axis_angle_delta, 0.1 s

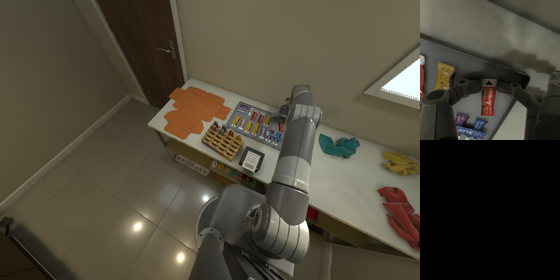R 810 -36 807, 0 -2 -100, 23 -97 2, 25, tips 0 -27 157, 30 122 159, 0 21 159, -30 122 159. Base. Camera 0 184 1658, 45 21 -87, 41 -91 0

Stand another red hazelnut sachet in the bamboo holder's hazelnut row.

position: 0.0 0.0 -0.1; rotation: -0.62 0.75 -0.23 0.1; gripper: 2.3; thumb: 0.0 0.1 0.0; index: 0.0 -0.4 0.3; middle: 0.0 -0.2 0.0; ring: 0.0 -0.8 0.6
base: 0.0 0.0 0.0
